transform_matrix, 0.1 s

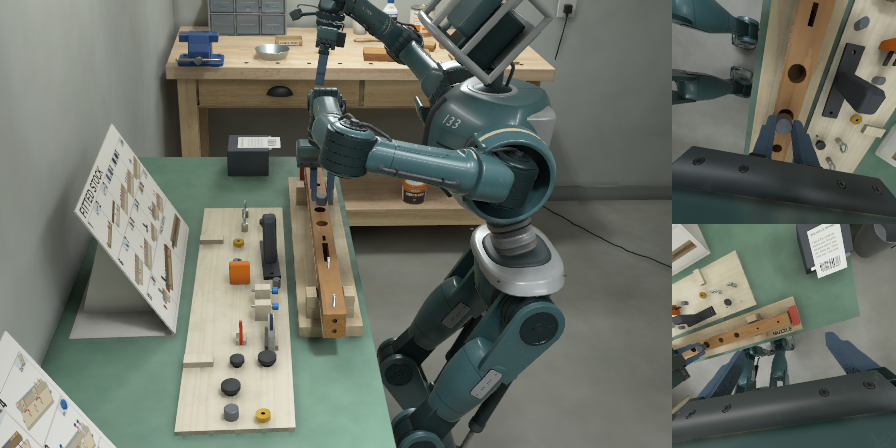R 352 -362 1165, 15 11 -98, -10 -99 -13, 110. L 368 -35 999, 1 0 -100, 100 0 1, 22. Base. Camera 489 1491 1733, -9 -88 -47, -100 8 3
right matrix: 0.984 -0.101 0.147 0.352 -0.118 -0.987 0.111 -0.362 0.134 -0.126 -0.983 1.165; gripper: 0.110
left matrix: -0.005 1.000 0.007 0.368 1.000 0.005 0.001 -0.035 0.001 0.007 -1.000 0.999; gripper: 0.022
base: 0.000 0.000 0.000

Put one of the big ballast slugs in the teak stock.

left matrix: -0.005 1.000 0.007 0.369 1.000 0.005 -0.008 -0.034 -0.008 0.007 -1.000 0.995; gripper: 0.001
